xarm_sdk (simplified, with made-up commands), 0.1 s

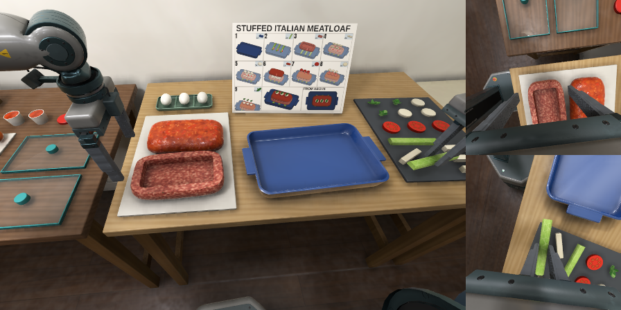R 431 -627 75, 0 0 -100, 99 11 0, 23. L 515 195 142, 0 0 -100, 100 -4 0, 128. Base. Head -9 49. Camera 130 -14 544, 64 -10 -76, -15 -99 0
right.set_servo_cartesian([431.4, -626.8, 75.3, 179.7, 0.1, 96.4])
right.set_gripper_position(154)
left.set_servo_cartesian([514.9, 195.4, 141.7, 180.0, 0.1, 87.6])
left.set_gripper_position(850)
base.move(0.0, 0.0, 0.0)
head.move(-8.6, 49.5)

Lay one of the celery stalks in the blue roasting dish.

right.set_servo_cartesian([446.7, -564.1, 81.2, 179.8, 0.0, 109.7])
right.set_gripper_position(139)
left.set_servo_cartesian([515.2, 195.5, 141.5, 180.0, 0.1, 87.6])
